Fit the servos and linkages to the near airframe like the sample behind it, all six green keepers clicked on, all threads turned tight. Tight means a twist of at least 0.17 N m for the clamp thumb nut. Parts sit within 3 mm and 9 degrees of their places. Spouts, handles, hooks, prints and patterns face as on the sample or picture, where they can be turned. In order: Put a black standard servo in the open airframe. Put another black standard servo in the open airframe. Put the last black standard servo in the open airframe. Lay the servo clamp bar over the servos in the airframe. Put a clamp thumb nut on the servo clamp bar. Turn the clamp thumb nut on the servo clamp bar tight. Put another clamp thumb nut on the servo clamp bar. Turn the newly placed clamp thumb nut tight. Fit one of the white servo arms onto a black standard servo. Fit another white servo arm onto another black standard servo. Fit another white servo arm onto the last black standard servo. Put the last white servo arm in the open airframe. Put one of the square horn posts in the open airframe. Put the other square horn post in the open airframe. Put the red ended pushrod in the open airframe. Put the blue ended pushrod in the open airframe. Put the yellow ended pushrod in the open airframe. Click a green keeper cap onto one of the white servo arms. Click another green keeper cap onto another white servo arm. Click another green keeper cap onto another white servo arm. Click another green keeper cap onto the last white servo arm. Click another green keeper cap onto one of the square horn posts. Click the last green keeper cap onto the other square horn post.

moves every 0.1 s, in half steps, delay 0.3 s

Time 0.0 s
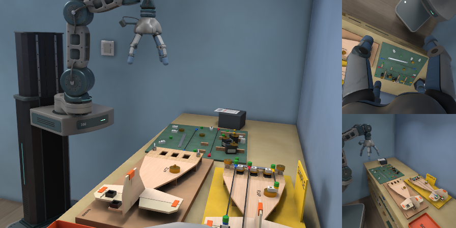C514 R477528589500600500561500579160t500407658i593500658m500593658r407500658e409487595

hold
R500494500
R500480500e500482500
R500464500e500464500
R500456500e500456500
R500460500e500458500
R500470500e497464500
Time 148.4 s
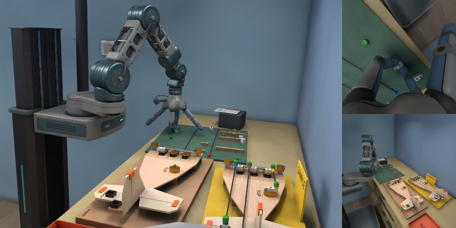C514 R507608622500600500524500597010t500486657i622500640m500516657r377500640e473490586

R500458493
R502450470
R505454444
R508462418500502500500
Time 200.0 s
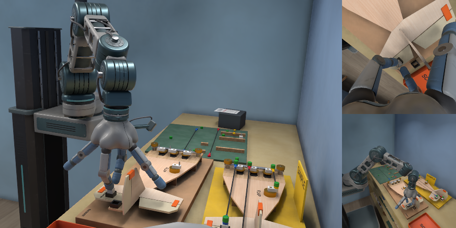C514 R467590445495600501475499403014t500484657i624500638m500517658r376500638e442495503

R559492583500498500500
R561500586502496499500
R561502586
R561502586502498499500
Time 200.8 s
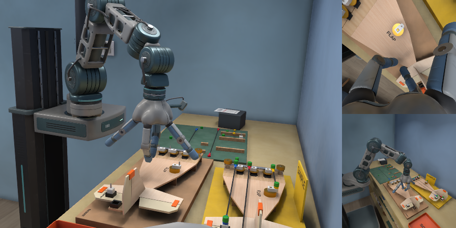C514 R490584477496600500478499402013t500483657i624500638m500516658r376500638e449485522

R561504586
R561504586502498499500
R561502586502496499500
R561502586
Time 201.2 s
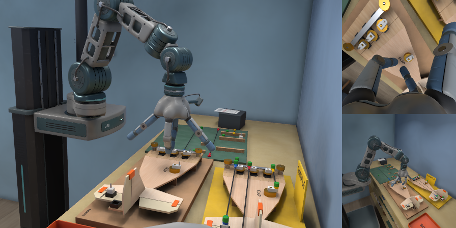C514 R504585496497600500481499402013t500483657i624500638m500516658r376500638e454483530

R563502588
R563504588500496497500
R561504586
R561502586
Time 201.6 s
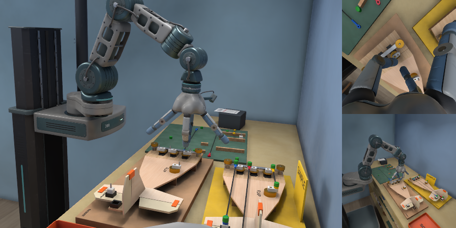C514 R517586514497600500482500402013t500483657i624500638m500516658r376500638e462483538

R561502586500496500500e541512534
R561502586
R560504585502496499500
R563504588
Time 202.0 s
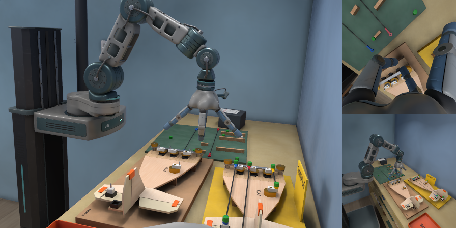C514 R531586533498600500484500401013t500483657i624500638m500516658r376500638e471484546

R561502586500498497500
R560502585499496498500
R561504586
R563504588500498497500
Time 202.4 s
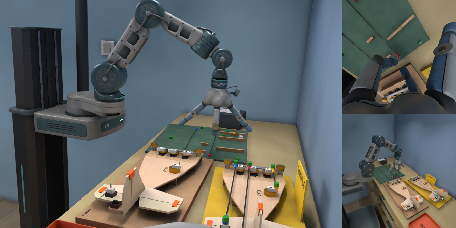C514 R545587552498600500487500401013t500483657i624500638m500516658r376500638e482487554

R561502586500496497500
R560502585
R561504586
R561508586500496497500
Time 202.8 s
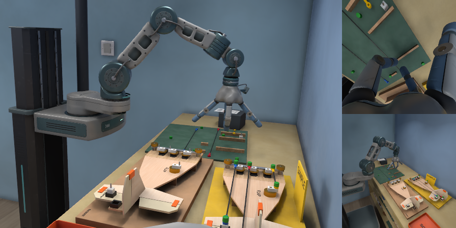C514 R558587571499600500489500401013t500483657i624500638m500516658r376500638e492492565

R557514585
R549524571
R540532555500498497500
R524538532
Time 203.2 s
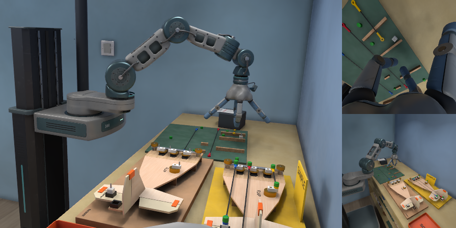C514 R572589589499600500492500400013t500483657i624500638m500516658r376500638e503499577

R511540514
R502526503
Re502510496
hold
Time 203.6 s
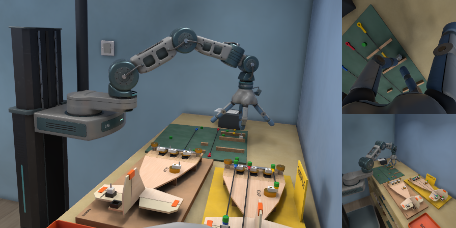C514 R579596600500600500493500400013t500483657i624500638m500516658r376500638e511509586

R500500497500500500500
R500500500
R500500500
R499508498500498500500
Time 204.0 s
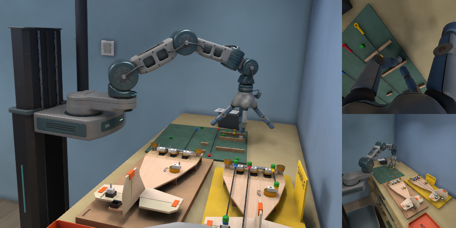C514 R579598600500600500492500400013t500483657i624500638m500516658r376500638e512511586

R500518497
R500520497500498500500
R500518500500498500500
R500512500500498500500
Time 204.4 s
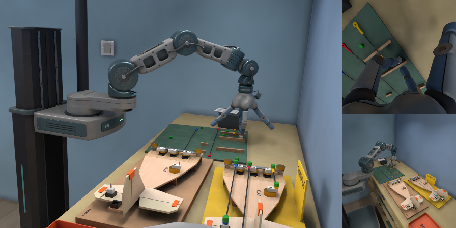C514 R579599600500600500493500400013t500483657i624500638m500516658r376500638e512511586

hold
hold
Rt500505500m500495500
hold
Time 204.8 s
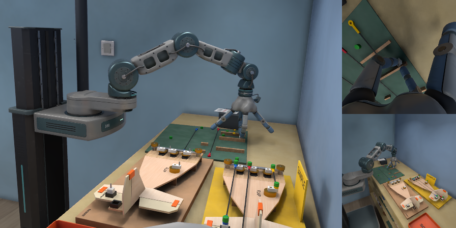C514 R580603600500600500495500400013t500483657i624500638m500516658r376500638e513513586

Rt500505500m500495500
Rt500505500m500495500
Rt500505500m500495500
Rt500503500m500495500
Rt500502498i499500501m500496497r501500501
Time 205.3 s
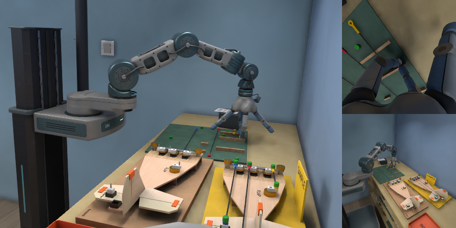C514 R580603599500600500495500400004t500488657i624500638m500512658r376500638e513513586

Ri498500502r502500502
Ri497500503r503500503
Rm500497498r503500503
hold
